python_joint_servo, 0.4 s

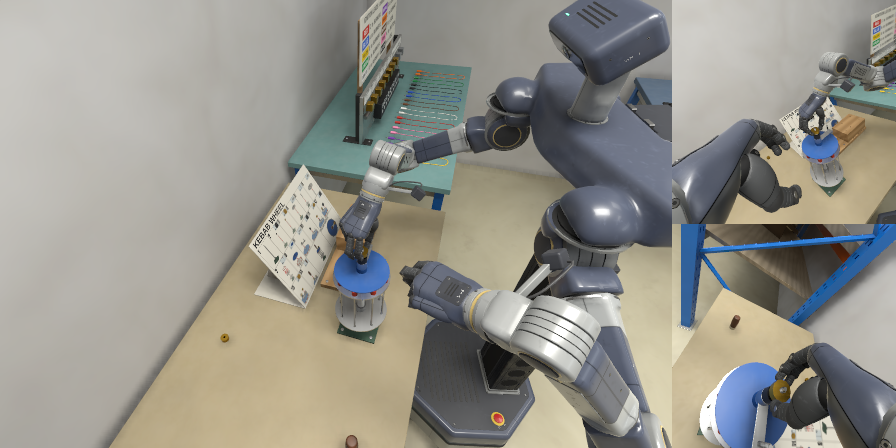R joints 14 62 -59 100 54 -85 13, 450 59 1072, 1 1 -100, 57 82 1, 25, tips 14 27 124, 24 66 125, 6 67 125, -10 43 56, -22 42 51. L joints 90 71 -40 108 120 -96 -4, 333 292 1237, 0 -42 -91, -79 55 -26, 50, tips 14 -14 124, 24 -79 126, 6 -80 125, -10 -40 66, -21 -39 60. Torso joints 645. Base. Camera 460 647 1753, 6 -71 -71, -100 -5 -4
right.servo_j([0.239, 1.078, -1.037, 1.745, 0.934, -1.485, 0.226])
right.gripper.move(0.025)
right.move_thumb(0.014, 0.027, 0.124)
right.move_index(0.024, 0.066, 0.125)
right.move_middle(0.006, 0.067, 0.125)
right.move_ring(-0.010, 0.043, 0.056)
right.move_little(-0.022, 0.042, 0.051)
left.servo_j([1.563, 1.244, -0.703, 1.885, 2.102, -1.683, -0.068])
left.gripper.move(0.050)
left.move_thumb(0.014, -0.014, 0.124)
left.move_index(0.024, -0.079, 0.126)
left.move_middle(0.006, -0.080, 0.125)
left.move_ring(-0.010, -0.040, 0.066)
left.move_little(-0.021, -0.039, 0.060)
torso.move(0.645)
base.move(0.000, 0.000, 0.000)

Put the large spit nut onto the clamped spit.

right.servo_j([0.242, 1.079, -1.032, 1.735, 0.957, -1.483, 0.190])
right.gripper.move(0.011)
right.move_thumb(0.015, 0.027, 0.124)
right.move_ring(-0.010, 0.043, 0.055)
right.move_little(-0.021, 0.041, 0.052)
left.servo_j([1.562, 1.245, -0.703, 1.887, 2.101, -1.682, -0.067])
left.move_thumb(0.015, -0.014, 0.124)
left.move_index(0.024, -0.080, 0.125)
left.move_little(-0.021, -0.039, 0.059)
